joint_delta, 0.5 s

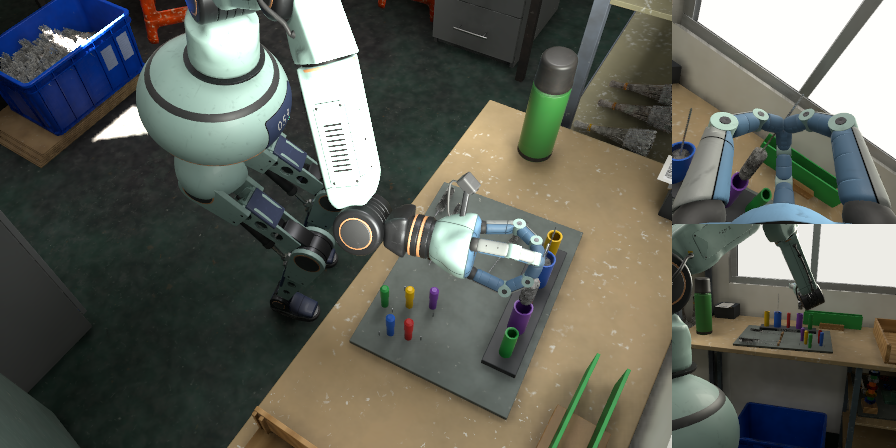R joints 46 48 91 136 72 -64, 590 -416 216, 100 -6 4, -6 -100 3, 0, tips 0 -8 132, 6 4 132, -6 3 132. Torso joints 204. Base. Camera 498 -890 905, -23 55 -80, 96 28 -8

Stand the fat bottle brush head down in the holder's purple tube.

R497525491507514484500t500503498i496497497m503498498 B500500500
